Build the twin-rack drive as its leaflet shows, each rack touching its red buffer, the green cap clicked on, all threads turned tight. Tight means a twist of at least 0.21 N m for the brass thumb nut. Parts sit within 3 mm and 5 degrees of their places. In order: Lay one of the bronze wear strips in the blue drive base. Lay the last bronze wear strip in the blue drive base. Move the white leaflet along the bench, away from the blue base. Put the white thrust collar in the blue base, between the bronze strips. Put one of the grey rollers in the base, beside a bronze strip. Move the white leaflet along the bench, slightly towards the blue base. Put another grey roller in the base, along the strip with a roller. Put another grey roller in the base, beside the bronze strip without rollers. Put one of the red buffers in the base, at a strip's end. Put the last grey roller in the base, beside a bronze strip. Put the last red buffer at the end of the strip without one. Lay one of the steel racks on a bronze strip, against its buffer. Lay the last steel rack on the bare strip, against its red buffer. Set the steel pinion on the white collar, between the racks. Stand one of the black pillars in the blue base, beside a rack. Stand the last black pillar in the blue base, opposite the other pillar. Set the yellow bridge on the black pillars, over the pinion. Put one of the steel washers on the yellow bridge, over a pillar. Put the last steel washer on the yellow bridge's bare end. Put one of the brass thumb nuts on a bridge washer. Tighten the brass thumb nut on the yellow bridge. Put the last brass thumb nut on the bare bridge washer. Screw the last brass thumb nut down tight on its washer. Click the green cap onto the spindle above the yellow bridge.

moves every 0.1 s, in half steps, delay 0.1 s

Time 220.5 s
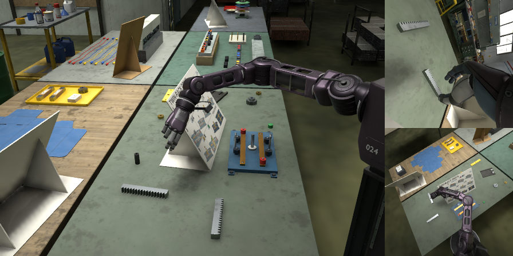C527 R472645502454588507485500401034t513516605i520562605m506563605r492534555l482533550e555604547

R429506444496512505500e445554431
R447512451497512500500e456544437
R464514459497510498500e467536446
R475512467497508498500
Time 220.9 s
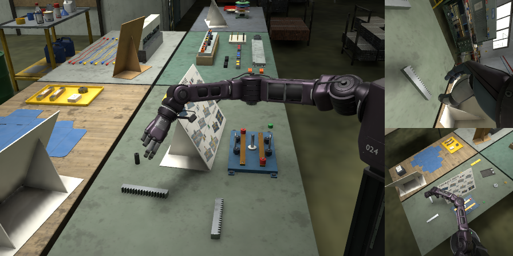C527 R460647492454589508478497402034t513516605i520562605m506563605r492534555l482533550e545613534

R486510479498506499500
R494504488
hold
hold
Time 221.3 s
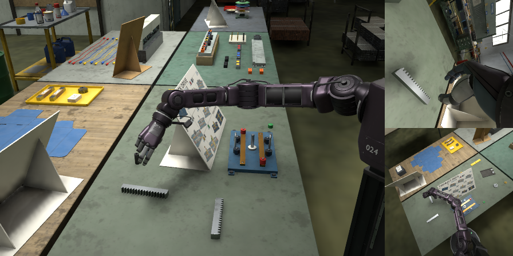C527 R458649489455589508476497403034t513516605i520562605m506563605r492534555l482533550e543615530

hold
hold
R503498500
R504498501
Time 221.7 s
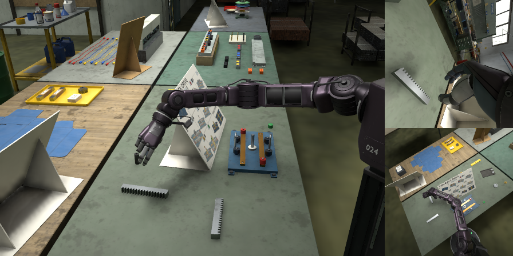C527 R458649489455589508476497403034t513516605i520562605m506563605r492534555l482533550e543615530

hold
R506498499
hold
hold
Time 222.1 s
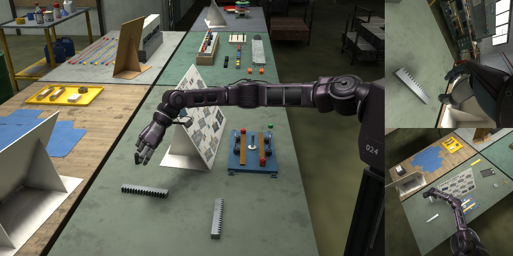C527 R458649489455589508476497403034t513516605i520562605m506563605r492534555l482533550e543615531

hold
R503510500t500498500i500503500m500502500
R503524500
R503550500t500498500
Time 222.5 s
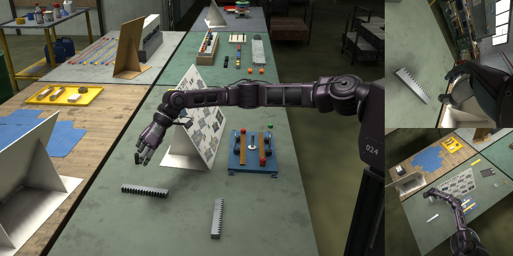C527 R458651489455589508476497403037t512515605i520565605m506564605r492534555l482533550e544616531

R501570498
R501584498
R503582500
R503564500
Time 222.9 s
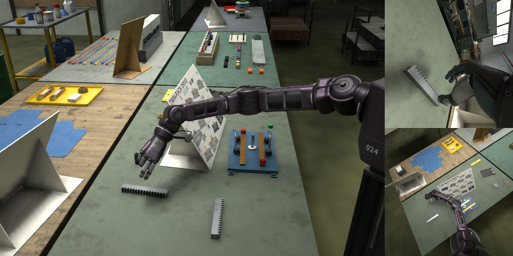C527 R458667489455589508476497403039t512514605i520565605m506565605r492534555l482533550e544622529

R503540500
R504518498
R504506498
hold
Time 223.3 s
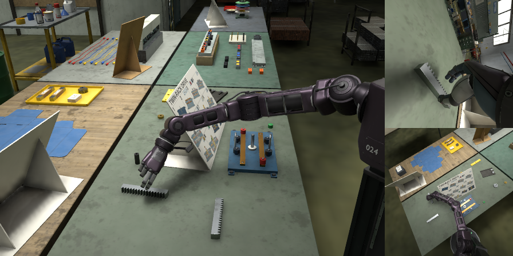C527 R458672489455589508476497403039t512514605i520565605m506565605r492534555l482533550e544625528

hold
R498504499498500499500
R497512498
R491524498
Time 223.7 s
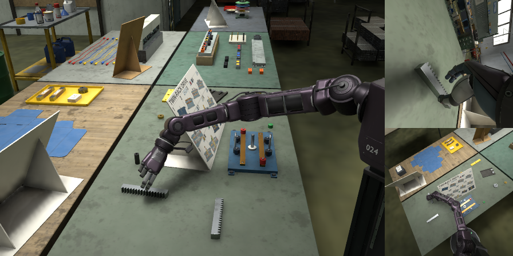C527 R458673489456589508476496403039t512514605i520565605m506565605r492534555l482533550e544625526

R488528499t500506500i500495500m500495500
R490526500
R493520499t500506500i500495500m500495500
R497510500t500505500i500495500m500495500
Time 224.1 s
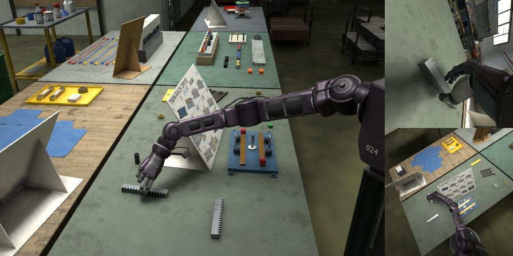C527 R455679489456589507476496403028t513520605i520560605m506560605r492534555l482533550e542628521

Rt500505500i500495500m500495500
Rt500505500i500494500m500499500
R503498500t500502500i499500500
Rt501511497i499494498m499493498l500500499
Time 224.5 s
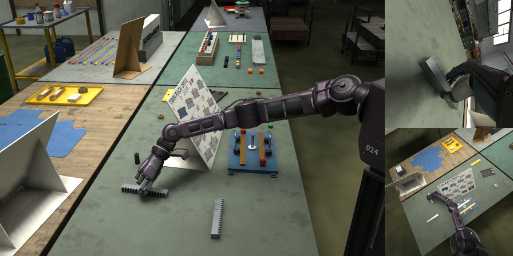C527 R455679489456589507476496403022t513523605i520558606m506558606r492534555l482533550e542628520

Rt502521492i498488496m499488495r500500498l500500498
Rt502521492m499488495l501500498
Rt502521492i499488496m499487495r500500497l501501498
Ri499488497l501501498
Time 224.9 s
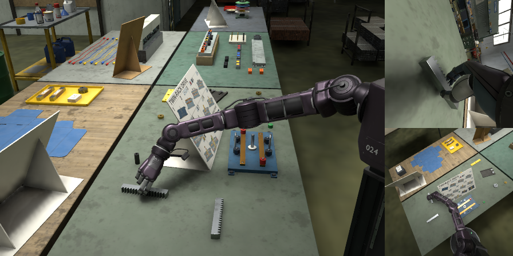C527 R455679489456589508476496403019t513525604i519556605m505557605r492534553l482533548e542628520

R503490500m500488496r500500498l500500498
R503476500r500500498l500500498
R504450495t502522491i499488496r500500498l500500498
R509416489t501526490i499487496m498487495r500500498
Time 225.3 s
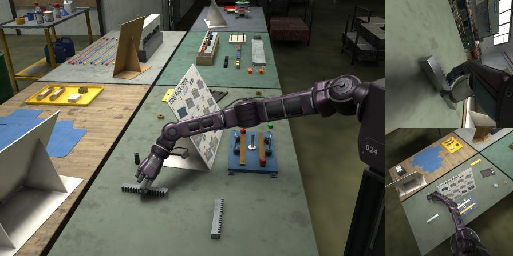C527 R455676489456589508476496403018t514525604i519556605m506555605r492534550l482533545e542627522

R518396474500506500500t502528488i499485495m498487495r500500498l500501498
R532396454500512500500t502529487m498486494r500501498
R544416425500518500500
R555446401500524500500l500501499
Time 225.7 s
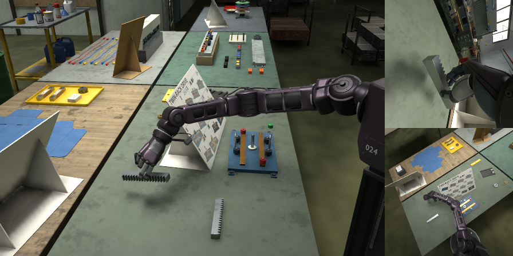C527 R458660483456589510471497404018t513525604i520555605m505555605r492534548l482534543e543621527

R564470383499528502500
R568486375499530502500r499501499
R568492375499530502500
R568494375498530499500
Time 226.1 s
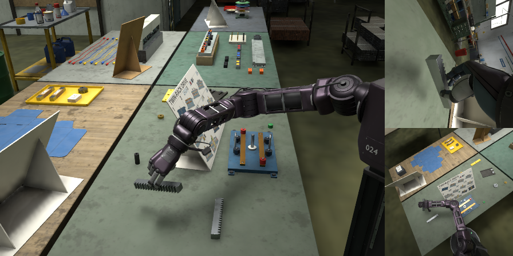C527 R470655461459589519453497412018t514525604i521555606m504555605r492535547l482535543e542621526

R564494383498528499500e478526419
R557494395500526500500e482522417
R546494419499520502500e486512430
R533494445499514502500e489498453
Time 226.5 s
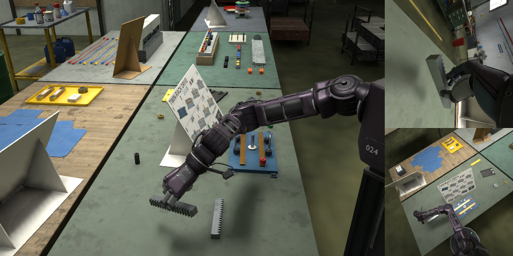C527 R483655437463589526437496423018t514525604i521555606m504555605r491535547l482535543e537627506

R519496472t500529487i497484494r500501500e490488477
R510496487
R505496497500500500500
hold
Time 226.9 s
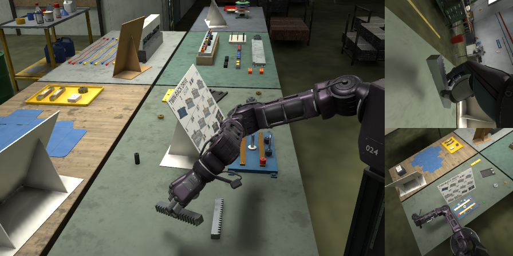C527 R485655434464589527434496425018t513525604i520555605m504555605r491536547l482535543e536625503

hold
B500502495
B499506482
B498512464
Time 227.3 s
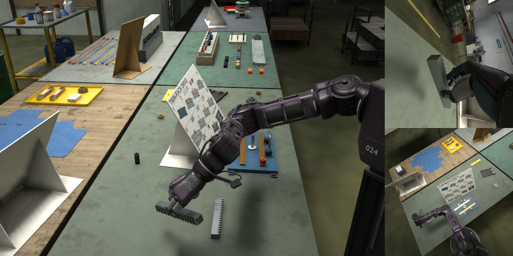C527 R485655435464589528433496425018t513525604i520555605m504555605r491536547l482535543e536625504

B497517449
B497520439
B497520439
B497518447
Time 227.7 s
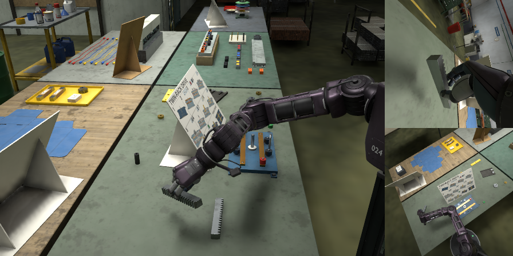C527 R488655457469589533422496438018t513525604i520555605m504555605r491536547l482535543e550625516

B498513461
B499506481
B499504488
B497507477
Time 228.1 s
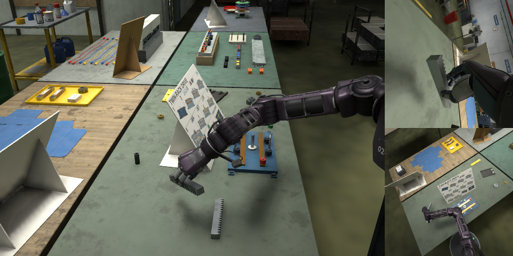C527 R490655466472589535417496444018t513525604i520555605m504555605r491536547l482535543e556626520

B494512459
B492517445
Rt500528487 B492519439
B492518441
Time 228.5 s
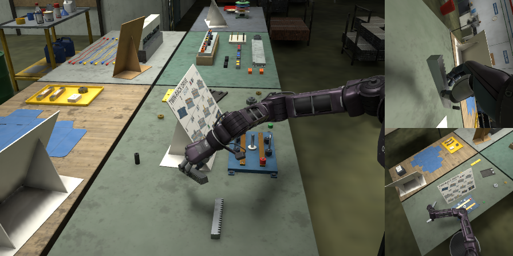C527 R496655482477589539411496455018t513525604i520555605m504555605r491536547l482535543e567625526

B494515452
B496510467
B498504484
B497503486
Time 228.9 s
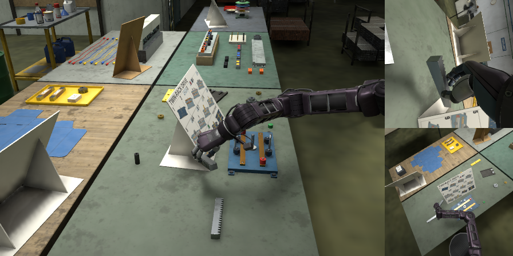C527 R504655497482589541406496467017t511525604i520555605m504556606r491536547l482535543e582626533

B494508472
B490513454
B488516442
B487517440
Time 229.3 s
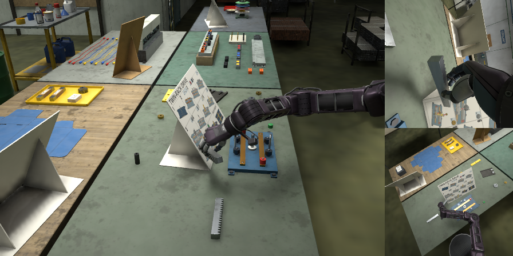C527 R515655511487589543403496478017t511525604i520555605m504556606r491536547l482535543e597625537

B488515445
B491511458
B496506477
B497504487
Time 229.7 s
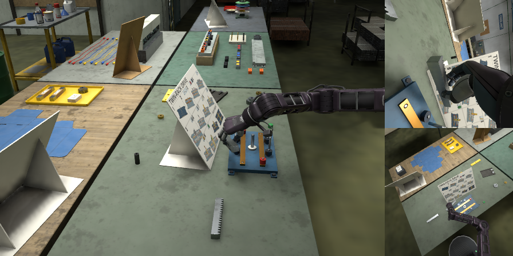C527 R529655524492589545401496490017t510525604i520555605m504556606r491536547l482535543e613626540

B494504480
B489508463
B486512448
Rt503528488m500484493 B484514441
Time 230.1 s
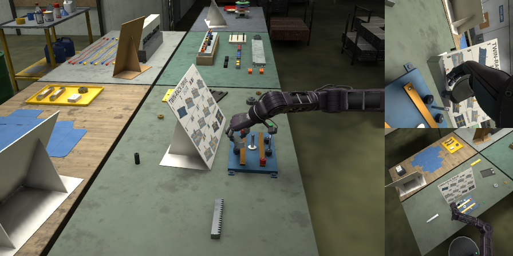C527 R540655534497589545400496500017t510525604i520555605m504556606r491536547l482535543e627625541

B484513442
B486511451
B491507467
hold
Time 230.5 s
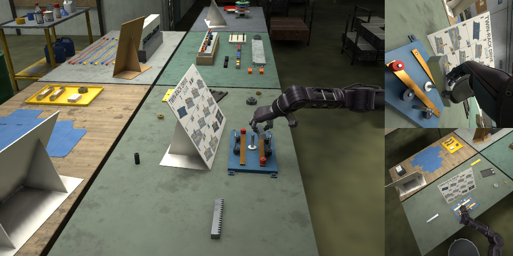C527 R559655544503589545401496513017t510525604i520555605m504556606r491536547l482535543e643626540

hold
hold
Rt504528488
hold
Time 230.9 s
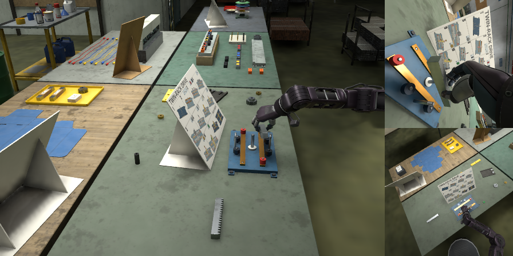C527 R560655546503589545401496515017t511525604i520555605m504556606r491536547l482535543e646626540

hold
hold
hold
R501506496
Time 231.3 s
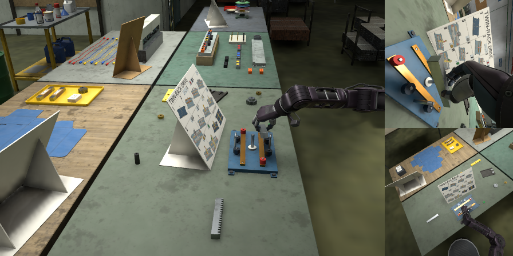C527 R560655545503589545401496515017t511525604i520555605m504556606r491536547l482535543e646626540

R501516493
R500536490
R499546489500498500500
R500544490
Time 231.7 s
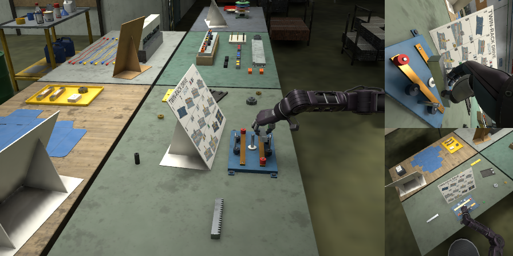C527 R560662544503589545401496514017t511525604i520555605m504555606r491536547l482535543e647629539

R501528493
R501512496
R501502496
hold
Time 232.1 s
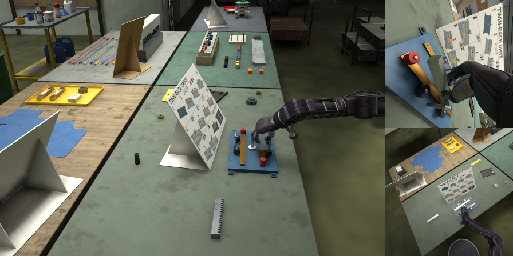C527 R560666544503589545401496514017t511525604i520555605m504555606r491536547l482535543e647631538

hold
hold
R501496496507500501500
R500496497513500500500
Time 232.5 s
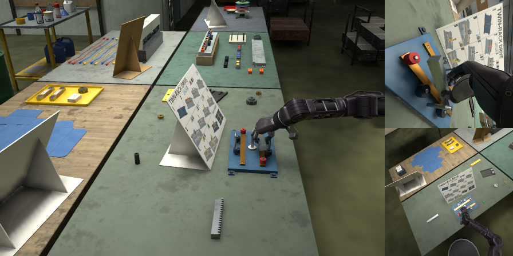C527 R560666544503589545401496514017t511525604i520555605m504555606r491536547l482535543e647631538

R500498497518500499500
R501500498521500499500
R502502497524500499500
R501502498524500499500
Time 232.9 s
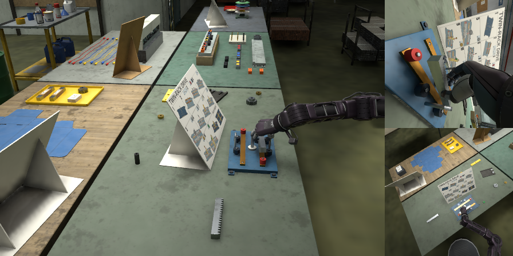C527 R560667545504581558401495513017t512525604i520555605m504555606r491536547l482535543e646632537

R500504497521500499500
R500506497518502499500
R501512496
R501516496504500501500
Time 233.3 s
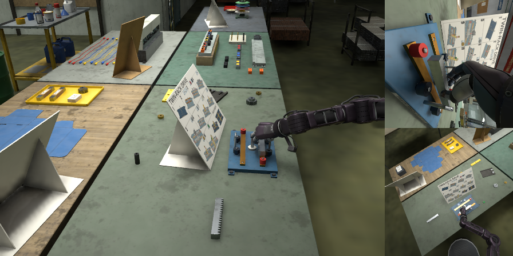C527 R560669545505574567401494513017t512525604i520555605m504555606r491536547l482535543e644634535

R502516497
R502514497
R504508495
hold
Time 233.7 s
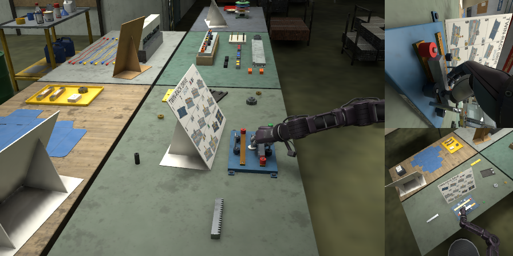C527 R560673545504574568401494513017t512525604i520555605m504555606r491536547l482535543e645636534

R503496492
R503496492
hold
hold
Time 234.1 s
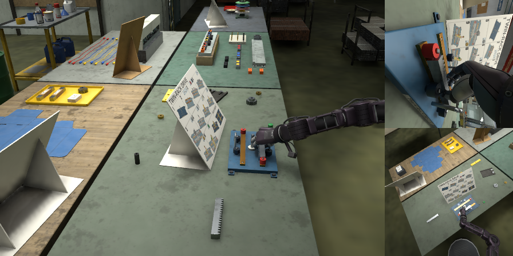C527 R560673545504574568401494513017t512525604i520555605m504555606r491536547l482535543e645636534

hold
R502498497t501515496i499492498m500492497
Rt501500500i500499500m500499500
Rt500498500i500502500m500502500
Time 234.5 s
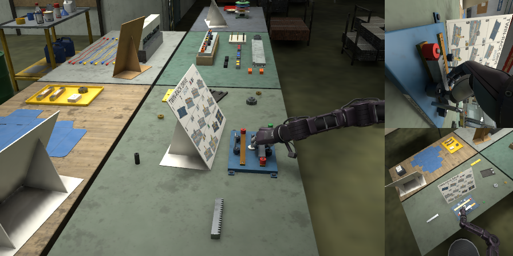C527 R560673544504574568401493513019t513524605i520556606m504555605r491536547l482535543e645636534

Rt499497499i500504500m500505500
Rt499494499i500506499m500508500r500500501l500499501
Rt500494500i500506500m500505500r500500503l501497503
Rt500497500i500502500m501502500r500497504l500499504
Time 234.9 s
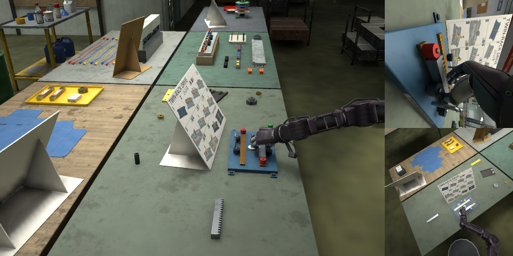C527 R560673544504574568401494513031t512518604i520562605m505562605r492536548l482534544e645636534

Rr500499503l500499503
Rr500498503l500501503
Ri500499500r500499503
Rl500500502
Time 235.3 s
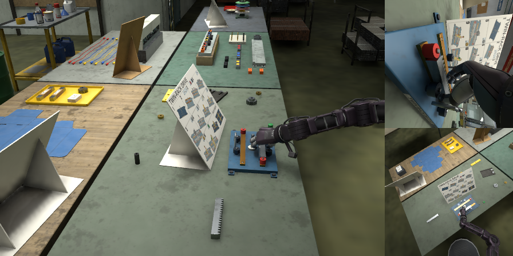C527 R560673544504574568401494513032t512517604i520562605m505562605r492533553l482534548e645636534

Rr500500502
Rm500499500
Rt501496501i500504500m500503500l501500501
R501492498494500501500r500500501
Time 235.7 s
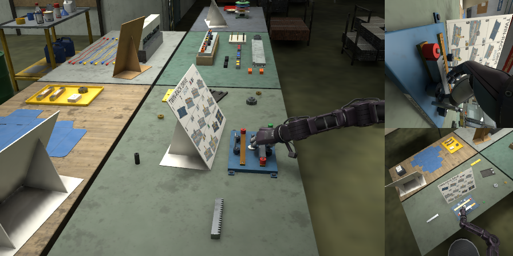C527 R560673544504574568401494513033t512516604i520562605m505562605r492533555l482533549e645636534

R501484498486500502500
R502468501473498505500t500499500
R500454503459496506500e520466526
R502442504445496508500l500499500e525458530
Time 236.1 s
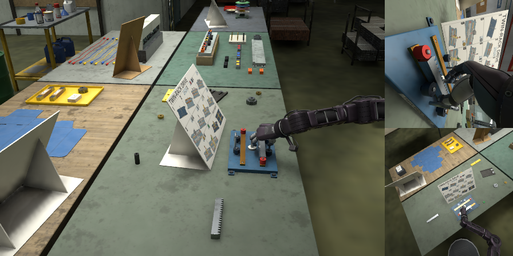C527 R560668545502584554401494513039t513514605i520565605m505565605r492533555l482533550e647632537

R502436507436496510500e528458529
R502432507430496511500
R502430507430496511500
R502432507430494511500
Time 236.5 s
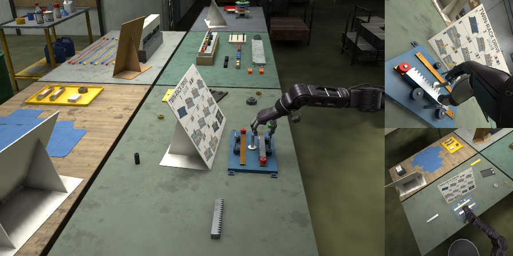C527 R560658545495598518401493513039t513514605i520565605m505565605r492533555l482532550e651626541

R502434507432494512500
R501442506439494510500
R500452503447496509500
R500464500462496506500
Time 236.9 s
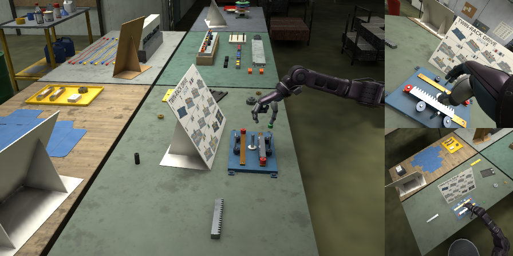C527 R560644545488595470401491513039t513514605i520565605m505565605r492533555l482532550e652622543

R503478500475498503500
R501488498
hold
hold
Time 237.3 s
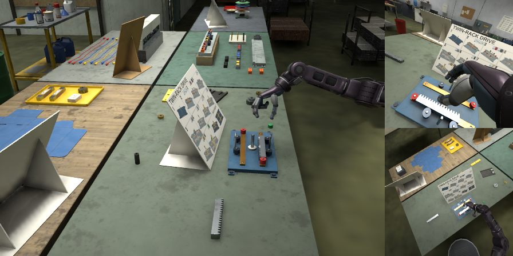C527 R560641545487590459401491513039t513514605i520565605m505565605r492533555l482532550e651622543

hold
R502504497
R502516497e503516500
R501534498e503532500
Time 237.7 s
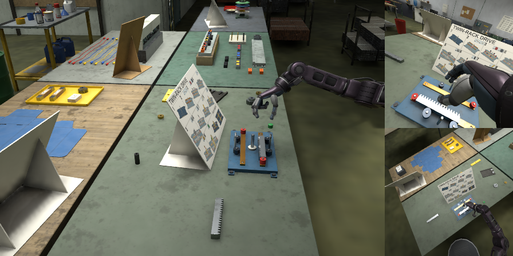C527 R560642545487590459401492513039t513514605i520565605m505565605r492533555l482532550e651622543

R500548497499500502500e503546500
R500550497e503548500
R501542496500500500500e502544501
R502536497e499542502
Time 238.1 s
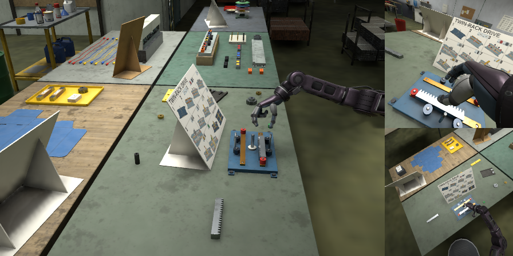C527 R560651545486590459401491513039t513514605i520565605m505565605r492533555l482532550e651630543

R502528497e499536502
hold
R500500497
hold
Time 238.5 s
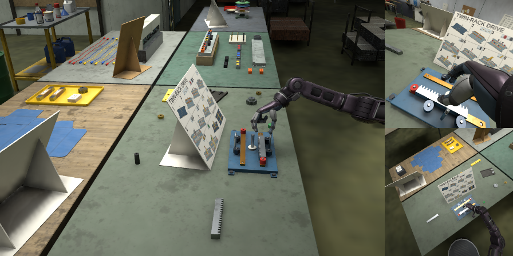C527 R560656545487590459401491513039t513514605i520565605m505565605r492533555l482532550e651636543

hold
hold
R494500485
R486500469
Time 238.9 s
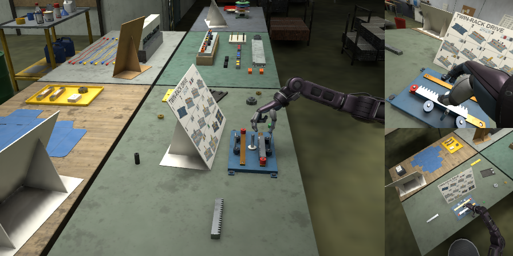C527 R560656544487590459401491513039t513514605i520565605m505565605r492533555l482532550e651637543

R470500441
R456500414
R443498391
R438498382
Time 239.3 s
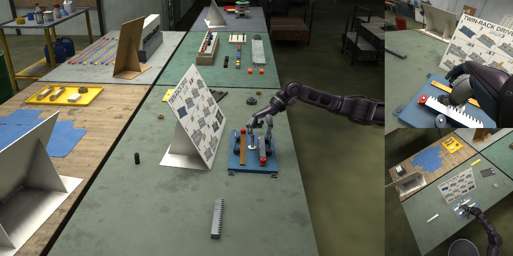C527 R552656530487590459401491513039t513514605i520565605m505565605r492533555l482532550e645638540

R435500375500502500500
R434500374
R434498374
R433498376
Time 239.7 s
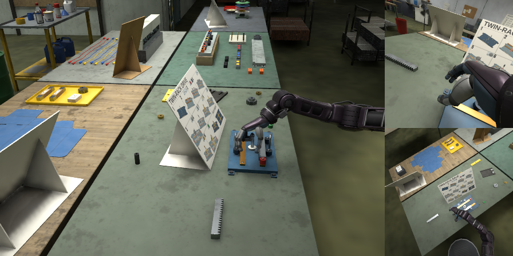C527 R539656505487590459401492514039t513514605i520565605m505565605r492533555l482532550e631640531

R434498377e426492439
R435500375
R435500375
R437502376
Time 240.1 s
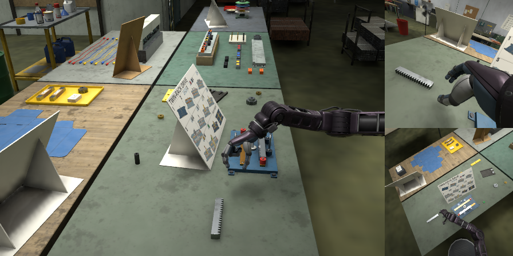C527 R526656481487590459401492514039t513514605i520565605m505565605r492533555l482532550e616639517

R441512385
R448526401500502503500
R463552430
R479570458
